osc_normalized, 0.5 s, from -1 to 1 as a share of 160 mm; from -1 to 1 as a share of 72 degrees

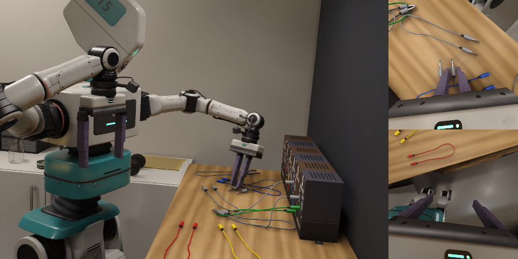R 280 -220 244, 0 0 -100, 0 -100 0, 128. L 361 483 27, -9 -34 -94, -97 23 1, 22. Base. Camera 1070 -1148 552, -48 86 -18, 87 50 6

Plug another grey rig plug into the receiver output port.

[0.000, 0.000, 0.000, 0.000, 0.000, 0.000, -1.00, 0.003, -0.003, -0.057, 0.000, 0.000, 0.000, 1.00, 0.000, 0.000, 0.000]
